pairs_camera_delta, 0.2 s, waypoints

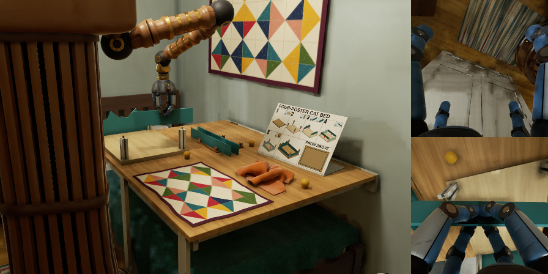R -214 -121 1840, -1 96 29, -91 -13 40, 5, tips 0 -12 178, 11 -1 177, -2 13 178, -13 1 178. L -1033 23 1978, -2 96 29, 98 -4 20, 195, tips 0 110 179, 110 0 179, 0 -110 179, -110 0 179. Base. Camera 645, 2 -96 -29

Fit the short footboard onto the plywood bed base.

R: position x=-21 y=+4 z=-15 rotation rx=-0.2 ry=-6.1 rz=-1.6 grip=-5 thumb thumb_x=-3 thumb_y=+23 thumb_z=-16 index index_x=-27 index_y=+16 index_z=-20 middle middle_x=+9 middle_y=-32 middle_z=-24 ring ring_x=+34 ring_y=-17 ring_z=-27 | L: position x=+1 y=-1 z=+0 rotation rx=+0.1 ry=+0.0 rz=+0.1 | base forward=+0 left=+0 turn_left=+0.0
